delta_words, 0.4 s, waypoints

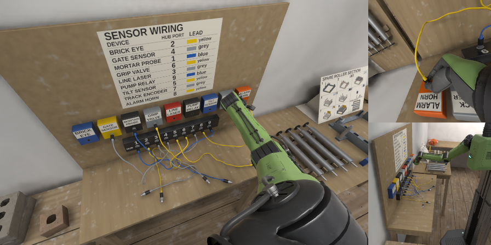R 309 563 687, 61 9 79, -13 99 -2, 1, tips 16 36 124, 16 60 126, 7 45 63, -10 43 55. Base. Head -34 46. Camera 1625, 0 72 70, 100 0 0

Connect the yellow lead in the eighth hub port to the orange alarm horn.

R left 4 up 4 away 8 tipaway 1 close 1t504535482i508463479m500500500r500500500 B500500501 E501499
